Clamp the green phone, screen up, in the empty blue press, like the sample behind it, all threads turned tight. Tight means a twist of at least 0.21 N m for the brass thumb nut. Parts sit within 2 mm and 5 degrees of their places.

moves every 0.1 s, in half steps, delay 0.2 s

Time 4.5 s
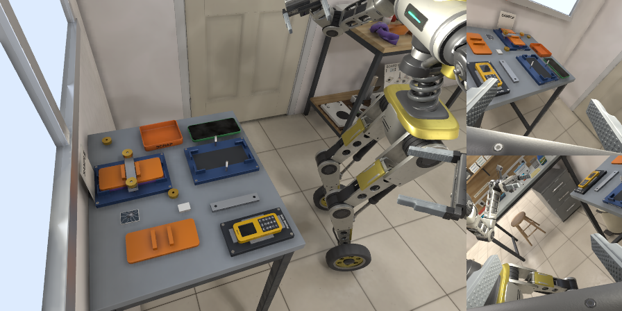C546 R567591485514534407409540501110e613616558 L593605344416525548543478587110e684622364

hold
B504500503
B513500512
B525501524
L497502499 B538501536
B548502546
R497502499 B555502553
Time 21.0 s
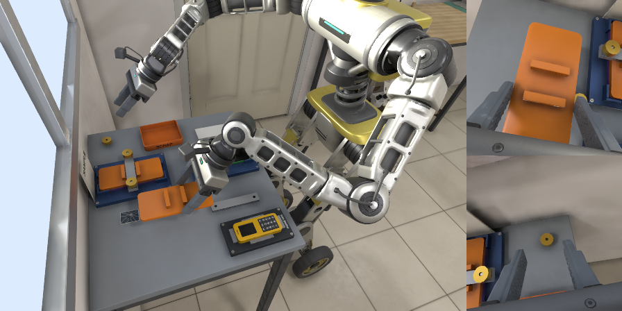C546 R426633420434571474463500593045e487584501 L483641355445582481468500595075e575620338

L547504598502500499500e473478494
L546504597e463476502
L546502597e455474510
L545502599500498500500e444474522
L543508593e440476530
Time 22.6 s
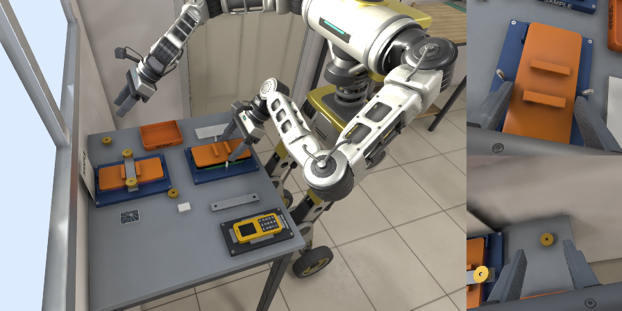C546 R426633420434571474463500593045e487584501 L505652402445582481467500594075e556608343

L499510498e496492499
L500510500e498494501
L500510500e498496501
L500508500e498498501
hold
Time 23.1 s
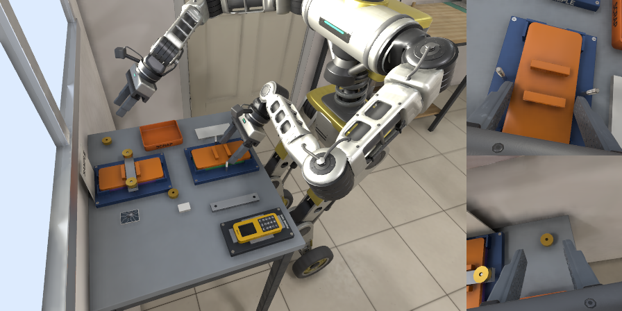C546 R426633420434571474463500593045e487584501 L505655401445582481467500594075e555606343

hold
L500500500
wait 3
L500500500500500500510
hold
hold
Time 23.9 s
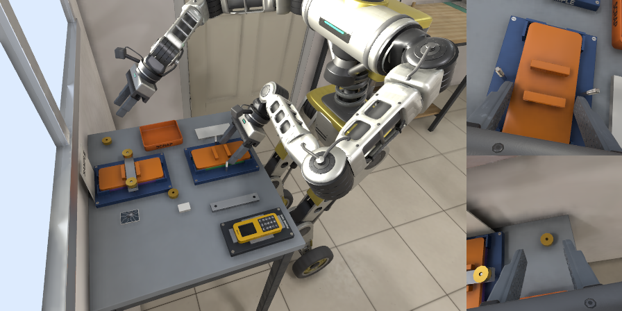C546 R426633420434571474463500593045e487584501 L505655401445582481467500594080e554606343

hold
L502482499e489480497
L503462497501498497460e479458492
L508446487501498497460e479438481
L519444475501500497469e494440468
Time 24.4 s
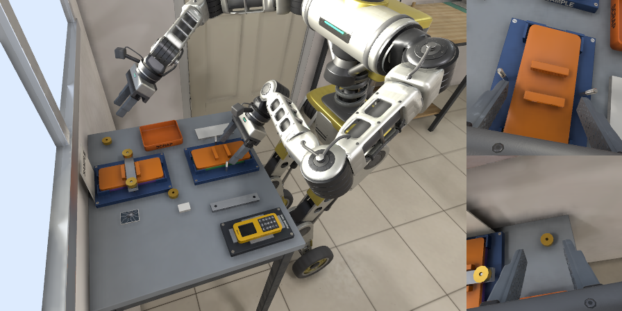C546 R426633420434571474463500593045e487584501 L505651401446582481466500594073e552602342

L535460453502502493500e526458450
L548480434503502491500e556474433
L555494423503502491500e573474428
L554502421503500489500
L548510419503500489500
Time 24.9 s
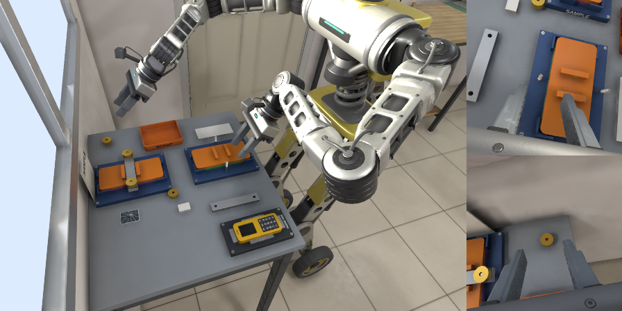C546 R426633420434571474463500593045e487584501 L516642387451585483467500595042e562590327

L537518419503502491500
L534530430503502491500
L530536450
L512538471
L496532487499500498500
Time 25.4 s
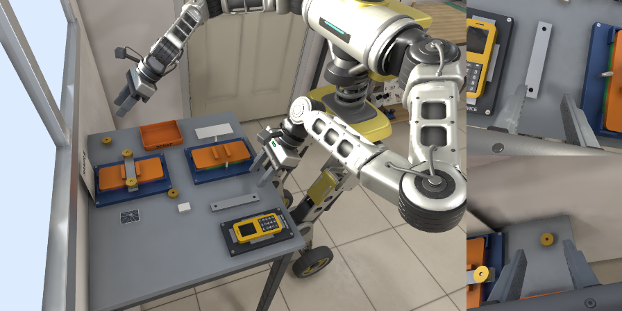C546 R426633420434571474463500593045e487584501 L526648368458590486468500595042e586586314

L492518496
hold
L500500500
hold
L497504499
L491520497
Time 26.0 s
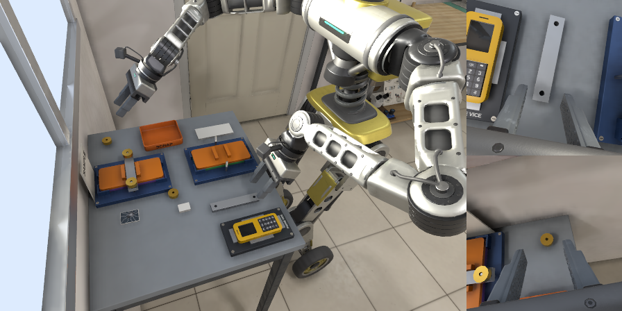C546 R426633420434571474463500593045e487584501 L526652366459590486468500595042e586588314

L483534493e489508506
L481538494
L484532495
L491522497
L496510499
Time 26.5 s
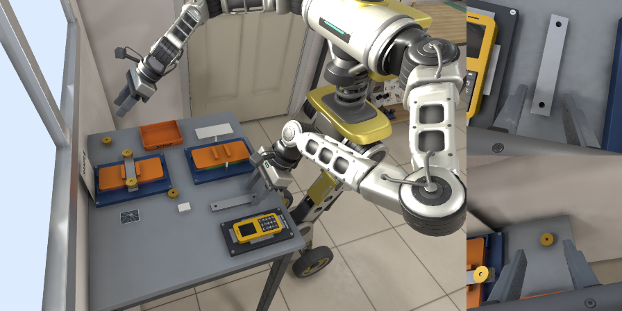C546 R426633420434571474463500593045e487584501 L522660365459590486468500595042e584590316

hold
L500500500
L500500500500500500460
L500500500500500500460
L500500500500500500463
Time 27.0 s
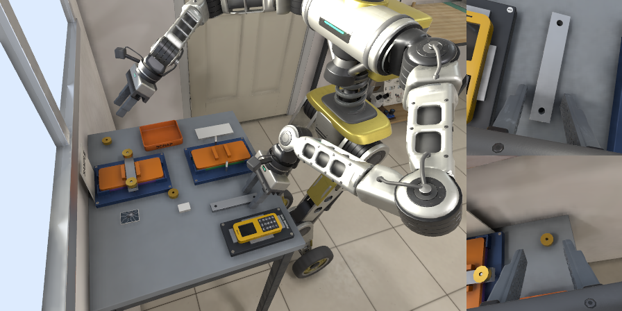C546 R426633420434571474463500593045e487584501 L521661365459590486468500595037e584591316

hold
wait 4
L500474500
L500446500
L497430503
L492426509500502500500e488464495
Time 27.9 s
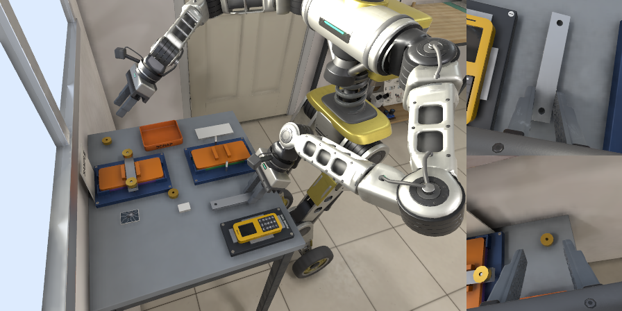C546 R426633420434571474463500593045e487584501 L521656365459590486468500595023e584589315

L487442517500518500500e490466495
L483462525500536500500e495476497
L480480528500550500500e501480496
L480488530501558502500e503480497
L478494530501560502500
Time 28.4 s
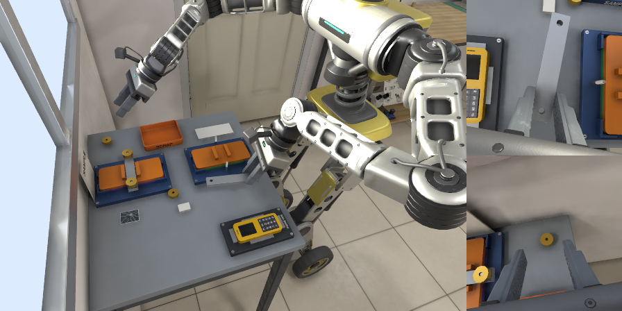C546 R426633420434571474463500593045e487584501 L518642370457590496492500600023e583581314

L479498534500560500500
L478500536500560500500
L478500536501560502500
L478500535501562502500
L478502535498562501500
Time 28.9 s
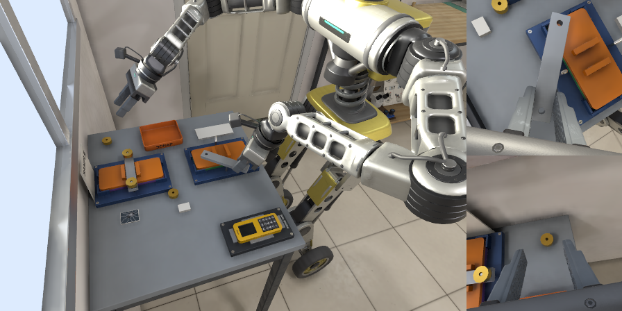C546 R426633420434571474463500593045e487584501 L512642379462590521547500588023e579578315

L478502536498560501500e459490515
L480502536501560502500e456494520
L485504530501558502500
L487506525501552502500
L491516518500534500500
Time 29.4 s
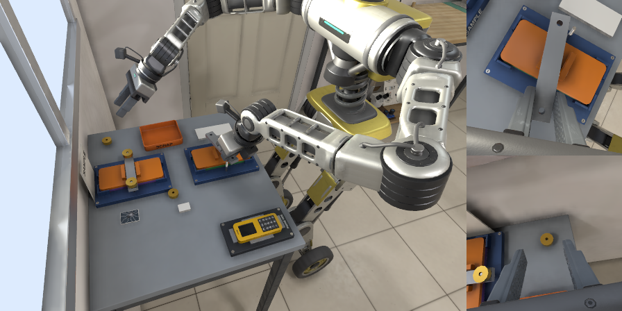C546 R426633420434571474463500593045e487584501 L506643389479590538587500549023e569577319

L493524511500516500500
L497518505
hold
hold
hold
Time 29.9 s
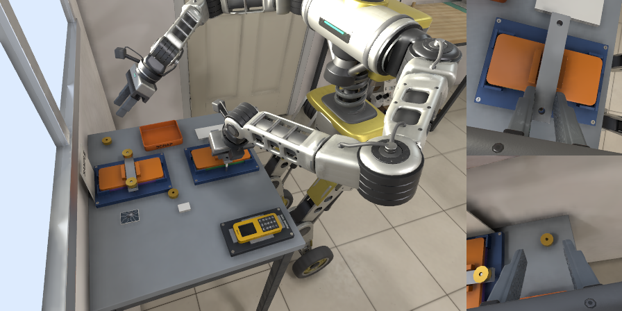C546 R426633420434571474463500593045e487584501 L505646391485590541594500534023e565579322

L500502500
L500504500
L500504500500502500500
L500506500
L500510500
L502512499
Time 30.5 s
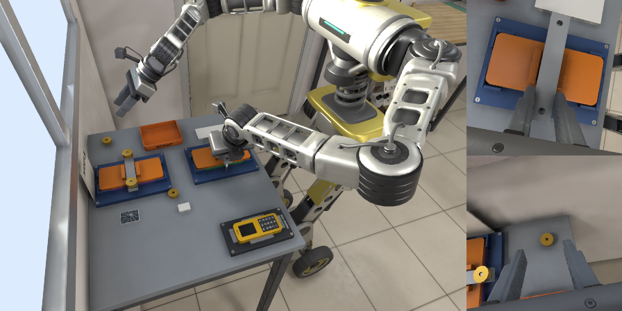C546 R426633420434571474463500593045e487584501 L505648391486590541594500533023e565580322

L500512500
L500510500
L500510500
L500510500
L500512500
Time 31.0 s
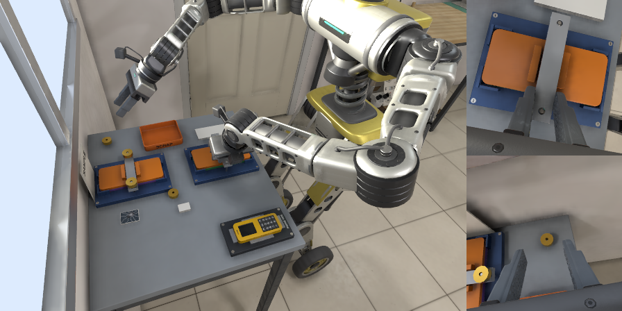C546 R426633420434571474463500593045e487584501 L505651391486590541594500533023e565582322

L500512500
L500510500
L500508500
hold
hold
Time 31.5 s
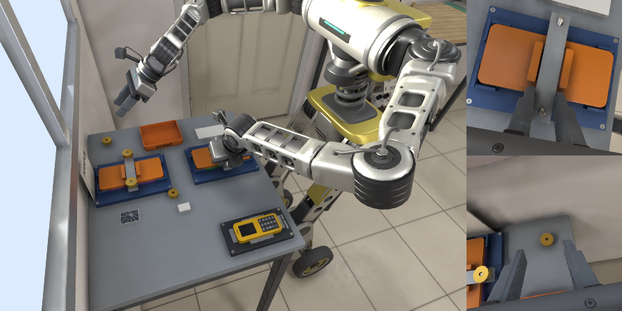C546 R426633420434571474463500593045e487584501 L505653391485590541594500533023e564583323

L500500500
hold
hold
hold
L500500500500500500514
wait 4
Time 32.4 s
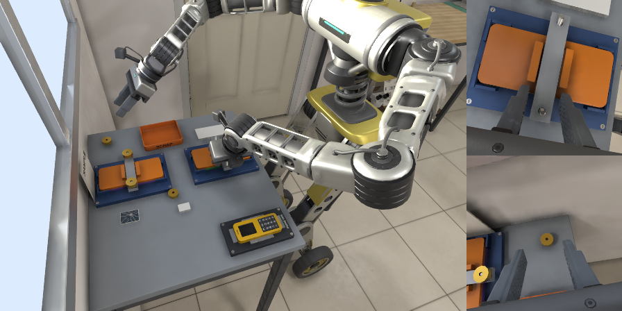C546 R426633420434571474463500593045e487584501 L505653391486590541594500533037e564583323

hold
L497476499
L492452494497498499508
L470446478489492493500
L447456460483484487500
L426476446475478483500
L415496437471474482500
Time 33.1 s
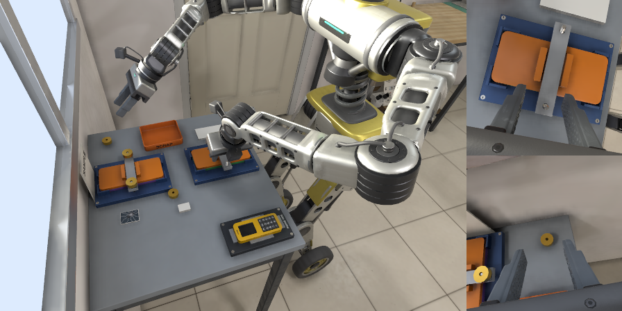C546 R426633420434571474463500593045e487584501 L500644388487592536593499537045e561577324

L409506433469472483500
L411512432468472485500
L423526443471476488500
L441542454476482491500
L466550473486490496500
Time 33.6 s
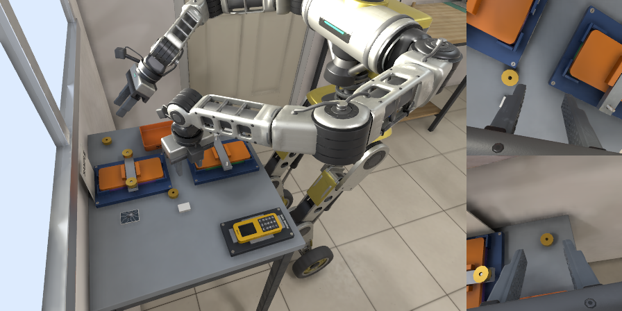C546 R426633420434571474463500593045e487584501 L477644371497600508580497560045e543574343

L488546489
L499528496
L499510498
hold
hold
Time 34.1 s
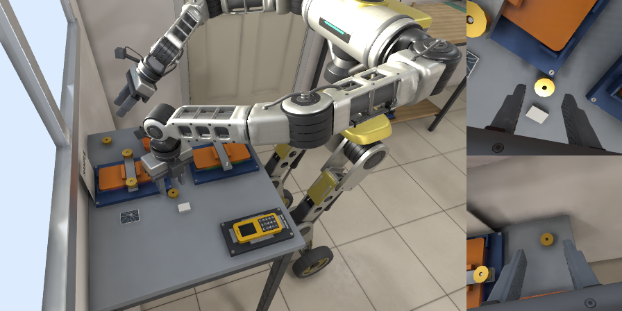C546 R426633420434571474463500593045e487584501 L471654366500600500576500565045e539580350

L501518502
L499534503
L499538503
L500532500
L500520500
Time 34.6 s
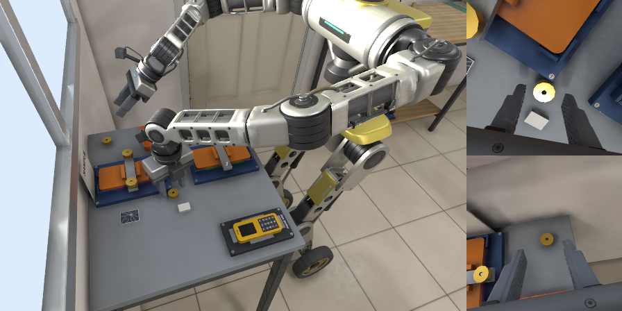C546 R426633420434571474463500593045e487584501 L471658366500600500576500565045e538583352

L500510500
hold
hold
L500500500500500500460
L499498498500500500460
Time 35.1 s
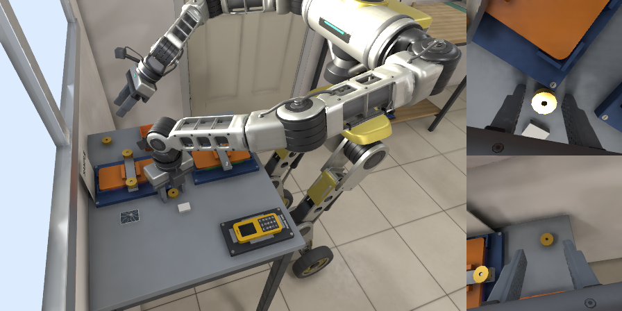C546 R426633420434571474463500593045e487584501 L471662366500600500576500564045e538585353

L500498500500500500460
L500500500500500500490
L500500500500500500490
L500500500500500500490
hold
hold
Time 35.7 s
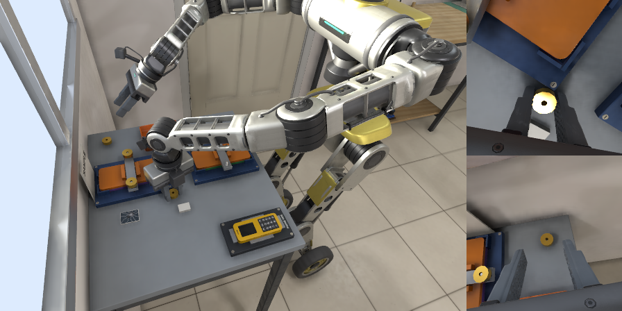C546 R426633420434571474463500593045e487584501 L471662366500600500576500564025e538585353

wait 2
L500476500
L500450500
R500500500 L504430501
L510426505500494500500
L518438511500472500500
L528458516502444499500e510464474
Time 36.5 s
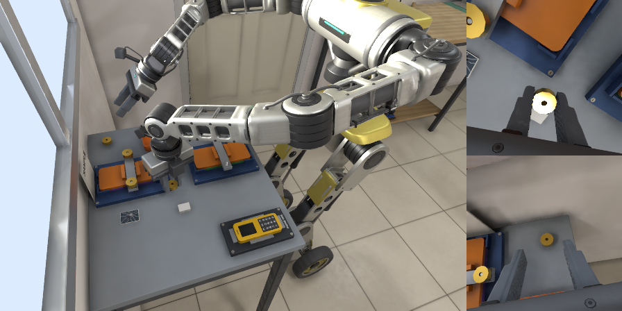C546 R425633420434571474463500593045e487584501 L472649367499600500575501566025e540577348

L534476521502420499500
L539488523500404500500
L544498526499396498500
L547500527501394497500
L549502528502396499500
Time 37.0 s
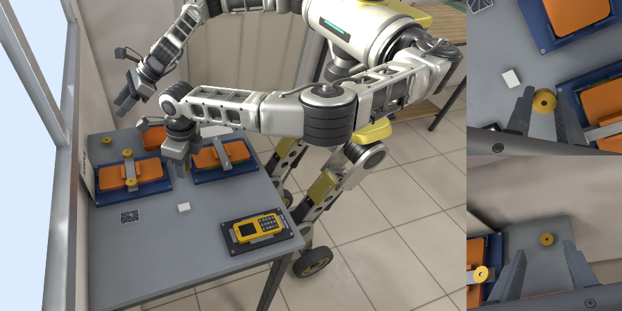C546 R425633420434571474463500593045e487584501 L481642373500600499510501600025e544570341

L549502528500396500500
L547502529500394500500e509486489
L548502531502394499500e508484491
L549502528502396499500
L549502528501396497500
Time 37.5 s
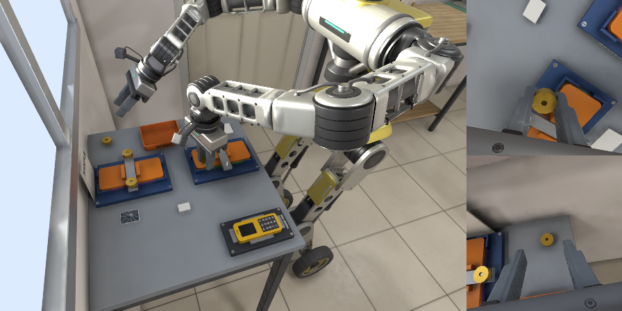C546 R425633420434571474463500593045e487584501 L495643381499600500422500563025e547566336

L544504526499400498500
L536508522499410498500
L524516515500442500500
L513524508500474500500
L506518504
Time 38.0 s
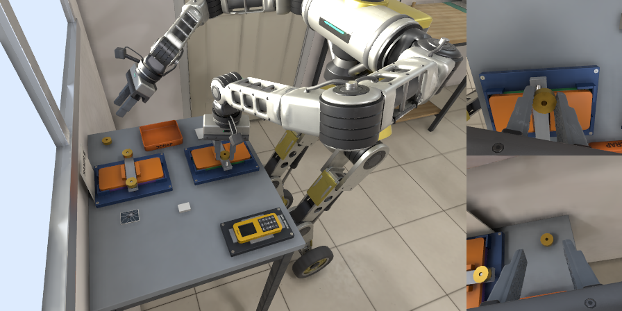C546 R425633420434571474463500593045e487584501 L505645387500600500401500487025e549566335

L503508501
hold
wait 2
L500502500
L499504498
L499508498
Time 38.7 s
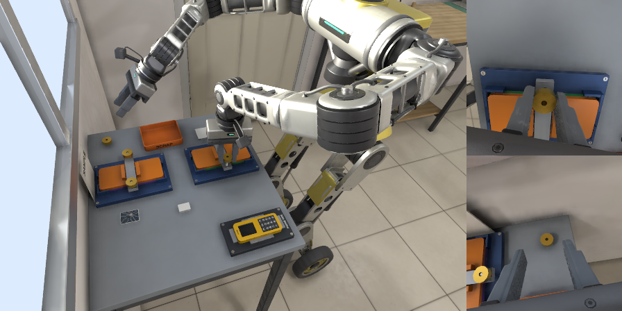C546 R425633420434571474463500593045e487584501 L506648387500600500401500484025e548567335

L500510500
L500510500
L500510500
L500510500
L500508500
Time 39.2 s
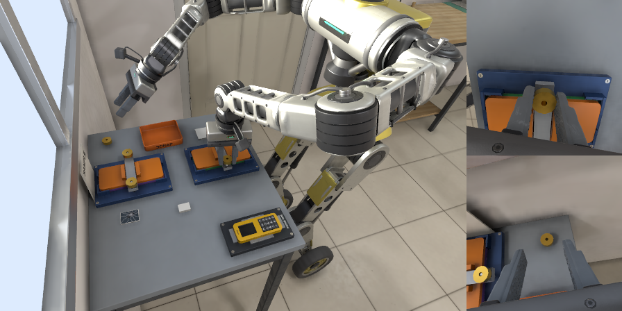C546 R425633420434571474463500593045e487584501 L506650387500600500401500484025e548569335

hold
hold
L502504499500534500500
L502504499500572500500e500498500
L502504499500598500500
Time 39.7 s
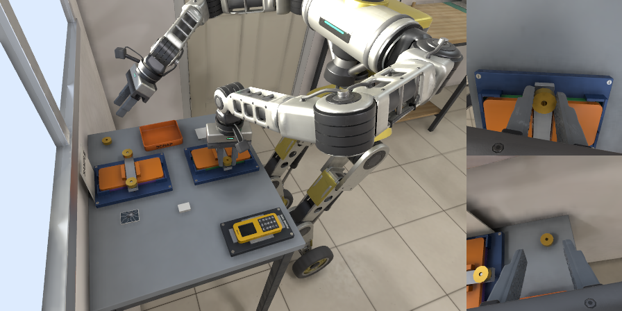C546 R425633420434571474463500593045e487584501 L506651387500600500400500493025e548569335

L502504499500612500500
L502504499500618500500
L502504499500620500500e499494503
L502504499500620500500
L501504497500620500500
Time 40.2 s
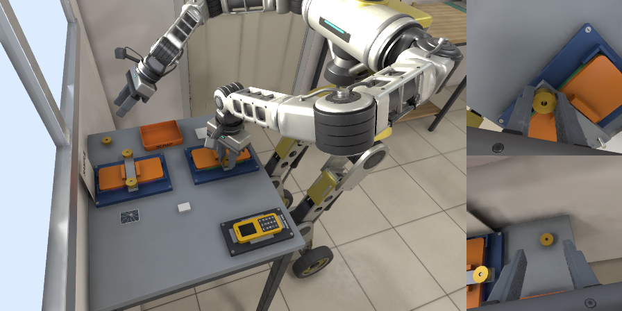C546 R426633420434571474463500593045e487584501 L506651387500600500442500582025e548568336

L501504497500620500500
L503504497500618500500
L503504497500618500500e500496500
L503504497500620500500
L503504497500620500500
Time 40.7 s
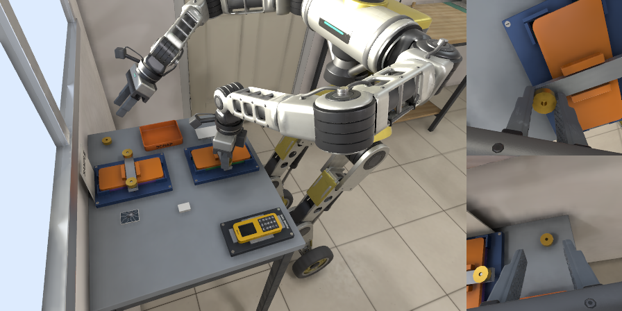C546 R425633420434571474463500593045e487584501 L506651388500600500547500588025e548568336

L503504497500620500500
L501504496498618501500
L501504496498618501500
L501504496498620501500e500494500
L501504496498620501500
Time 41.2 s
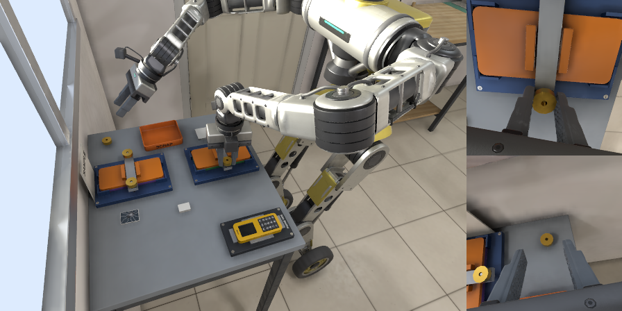C546 R426633420434571474463500593045e487584501 L506651388500600501600500497025e548568336

L501504496498618501500
L501504496498618501500
L501504496498620501500
L499504496498620501500
L499504496500620500500e499494503
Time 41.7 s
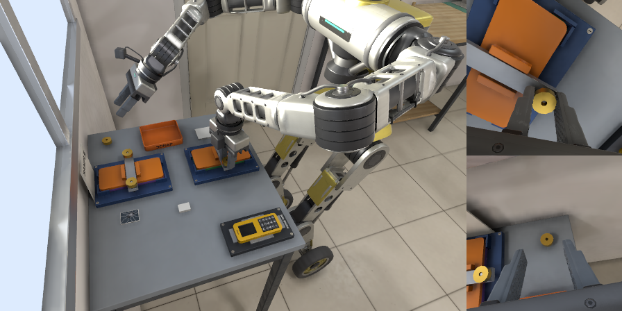C546 R426633420434571474463500593045e487583501 L506651388500600500541500409025e548567336

L499504498500616500500
L499504498501600502500
L499504498501576502500
L499504498500546500500
L499504498500520500513
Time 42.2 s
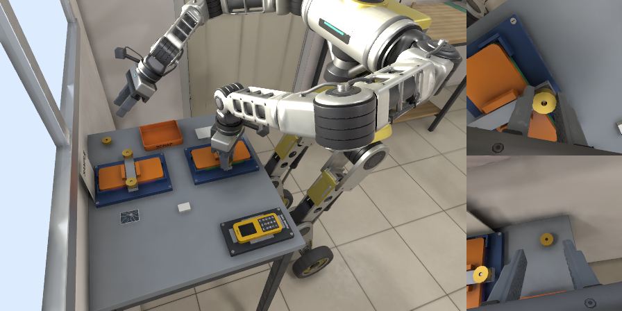C546 R426633420434571474463500593045e487584501 L506651387500600500449500414025e548567336

hold
L499504498500502500500
hold
hold
hold
L500496500500464500500
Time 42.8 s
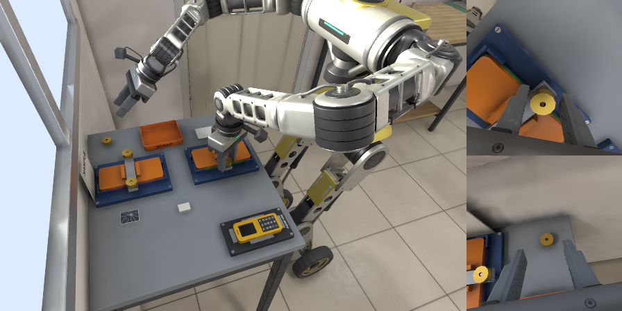C546 R425633420434571474463500593045e487584501 L506652387500600500442500419038e548567336

L500492500500426500500
L500490500500402500500
L500492500500390500500e500492500
L500496500500384500500e500492500
L501500502500382500500
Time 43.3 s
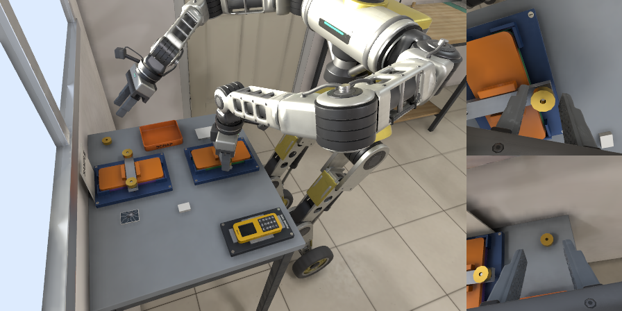C546 R425633420434571474463500593045e487584501 L506650387500600500506500400038e548566336

L501500502500382500500
L500500500500382500500
L500500500500382500500e500498500
L500500500500382500500
L500498500500384500500
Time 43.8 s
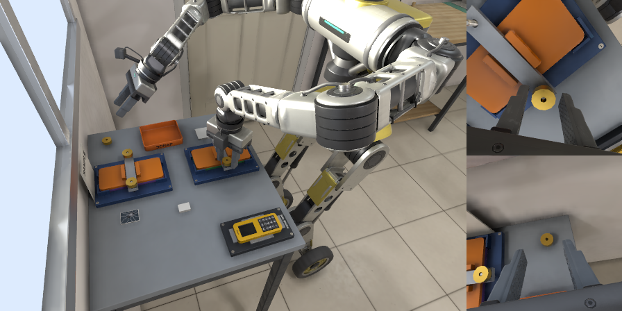C546 R425633420434571474463500593045e487584501 L506650387500600500592500461038e548566336

L500500500500382500500e500498500
L500500500500382500500
L500500500500382500500
L500500500500382500500e499496503
L500500500500382500500
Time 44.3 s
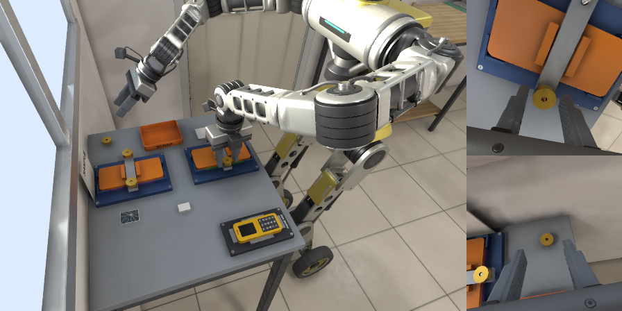C546 R425633420434571474463500593045e487583501 L506650387500600500576500565038e548566336

L501498502500382500500
L500498500500382500500
L500500500500384500500
L500500500500382500500
L500500500500382500500e500494500
